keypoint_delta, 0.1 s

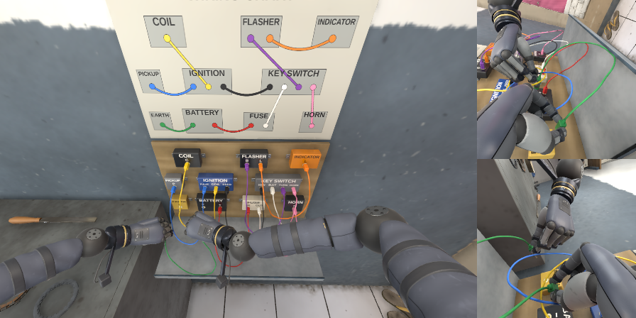R -147 589 374, -31 69 65, -90 -43 3, 0, tips 6 35 124, 16 53 126, 6 45 63, -10 43 56, -22 41 51. L -253 627 376, 14 76 64, -98 17 0, 0, tips 15 -37 123, 16 -59 125, 7 -45 62, -11 -43 56, -22 -42 51. Base. Head 0 39. Camera 741, 0 62 78, 100 0 0

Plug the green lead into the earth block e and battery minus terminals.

R508521538495498501495498500t510519495i503482493m500500500r500500500l500499501 L511499538506500501498501500t501494498i501507498m500500500r500500500l500500500 B500500500
